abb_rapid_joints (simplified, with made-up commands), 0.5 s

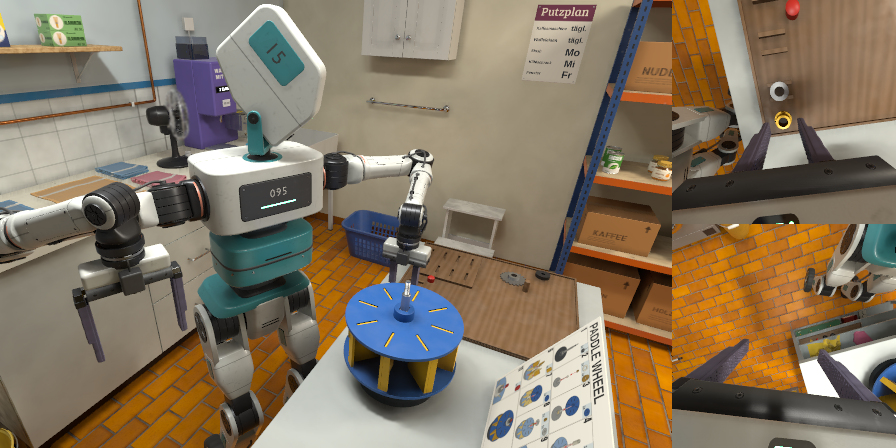R joints 111 83 -86 120 -74 110 -140, 328 -383 260, 0 0 -100, 0 100 0, 128. L joints 87 80 -101 133 80 -80 -10, 314 318 66, 0 0 -100, 90 44 0, 50. Torso joints 383. Base. Camera 974 -443 768, -72 54 -44, 59 80 3
T_ROB_R: MoveAbsJ [111.3,83.5,-85.7,120.3,-74.4,110.5,-140.2], v10, fine, tool0;
T_ROB_R: g_MoveTo 128.0;
T_ROB_L: MoveAbsJ [86.8,80.2,-101.0,132.9,79.6,-79.9,-10.2], v10, fine, tool0;
T_ROB_L: g_MoveTo 50.2;
Set_torso [383.2];
Set_base [0.0,0.0,0.0];

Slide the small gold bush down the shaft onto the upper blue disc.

T_ROB_L: MoveAbsJ [83.9,79.4,-102.5,132.0,76.3,-76.9,-9.6], v40, fine, tool0;
Set_base [0.1,0.0,0.0];
